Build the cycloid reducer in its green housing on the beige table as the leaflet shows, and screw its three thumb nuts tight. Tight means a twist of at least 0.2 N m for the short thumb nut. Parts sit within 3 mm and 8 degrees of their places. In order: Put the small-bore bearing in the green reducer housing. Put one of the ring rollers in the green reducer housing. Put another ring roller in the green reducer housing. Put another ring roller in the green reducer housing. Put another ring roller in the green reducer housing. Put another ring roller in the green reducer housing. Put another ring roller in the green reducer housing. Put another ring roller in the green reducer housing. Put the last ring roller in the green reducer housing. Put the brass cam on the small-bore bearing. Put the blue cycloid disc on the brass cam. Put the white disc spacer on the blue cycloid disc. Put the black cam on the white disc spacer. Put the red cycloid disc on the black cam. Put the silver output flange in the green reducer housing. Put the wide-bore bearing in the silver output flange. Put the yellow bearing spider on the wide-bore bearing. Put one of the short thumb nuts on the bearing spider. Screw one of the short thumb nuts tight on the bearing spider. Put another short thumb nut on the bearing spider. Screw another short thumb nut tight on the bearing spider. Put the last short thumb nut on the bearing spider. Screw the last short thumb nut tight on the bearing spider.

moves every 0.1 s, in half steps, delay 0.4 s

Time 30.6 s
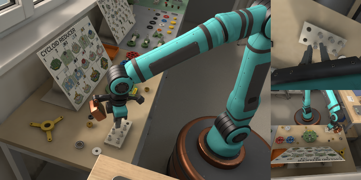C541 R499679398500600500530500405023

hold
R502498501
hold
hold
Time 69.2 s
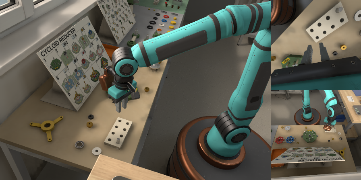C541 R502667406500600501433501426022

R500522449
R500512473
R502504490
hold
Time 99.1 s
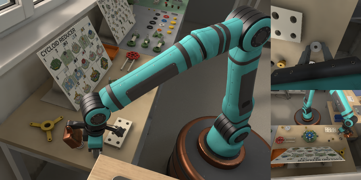C541 R482686369500600500510500401034

R530438636500456500500
R531444645500444500500
R533450649502436501500
R532456651502428501500
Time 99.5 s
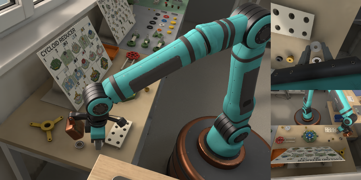C541 R484679376500600500515500401034

R533460654502424501500
R533466654500422500500
R534470655501422498500
R534478657501426499500
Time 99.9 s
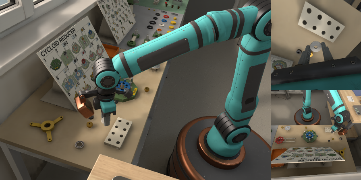C541 R488671396500600499537499407033

R534486656503430500500
R533498652503440501500
R530510644503450501500
R527528622502464499500
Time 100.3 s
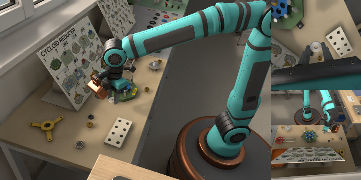C541 R493665423500600499576500435033

R521540597502476499500
R514546565
R508544537502494499500
R504530515
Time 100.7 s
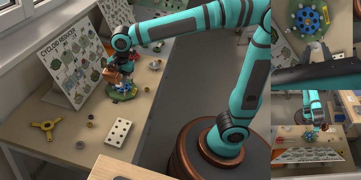C541 R498664447500600499594500465033

R503514505
hold
hold
hold
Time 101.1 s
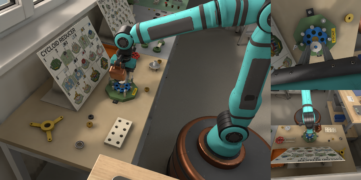C541 R501671460500600500597500475034

hold
R502500500
R502502500
R502506500
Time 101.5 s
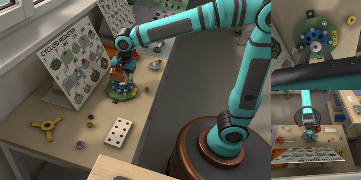C541 R501673461500600500597500476034

R502508500
R502510500
R502510500
R502512500
R502512500
R502512500
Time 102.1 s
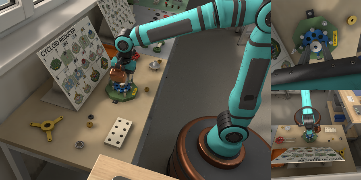C541 R501674461500600500597500476034

R502512500
R502512500
R502512500
hold
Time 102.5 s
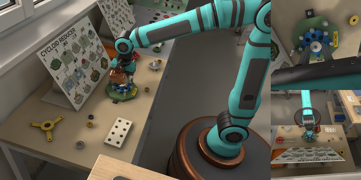C541 R501676461500600500597500476034

hold
hold
hold
R502498501500500500510
